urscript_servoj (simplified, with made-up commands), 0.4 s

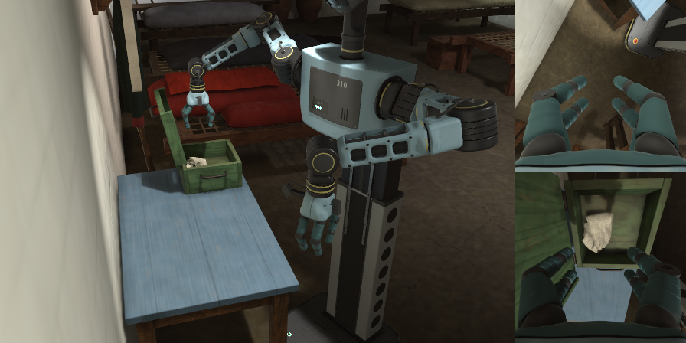R joints 63 125 -95 100 -77 59 -6, 179 -636 258, 4 -1 -100, -91 40 -4, 73, tips 19 -45 131, 19 44 131, -19 45 131, -19 -45 131. L joints 119 60 -125 109 -79 77 -120, 454 275 340, 0 0 -100, -96 -29 0, 35, tips 19 26 131, 19 -26 131, -19 -26 131, -19 26 131. Torso joints 832. Base. Camera 1121 873 1013, -56 -68 -48, -77 64 0
right: servoj([1.0942, 2.1894, -1.6518, 1.7435, -1.3503, 1.0262, -0.1001])
right: rq_move(89)
right: set_thumb([0.019, -0.045, 0.131])
right: set_index([0.019, 0.044, 0.131])
right: set_middle([-0.019, 0.045, 0.131])
right: set_ring([-0.019, -0.045, 0.131])
left: servoj([2.0769, 1.0407, -2.1733, 1.8940, -1.3801, 1.3484, -2.0876])
left: rq_move(175)
left: set_thumb([0.019, 0.026, 0.131])
left: set_index([0.019, -0.026, 0.131])
left: set_middle([-0.019, -0.026, 0.131])
left: set_ring([-0.019, 0.026, 0.131])
set_torso([0.832])
set_base([0.000, 0.000, 0.0000])

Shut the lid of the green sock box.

right: servoj([1.1198, 2.3723, -1.3470, 1.7905, -1.2532, 1.2695, -0.1577])
right: rq_move(81)
right: set_thumb([0.019, -0.047, 0.131])
right: set_index([0.019, 0.045, 0.131])
right: set_middle([-0.019, 0.046, 0.131])
right: set_ring([-0.019, -0.046, 0.131])
left: servoj([2.0746, 1.0384, -2.1734, 1.8908, -1.3797, 1.3465, -2.0888])
left: rq_move(176)
left: set_index([0.019, -0.025, 0.131])
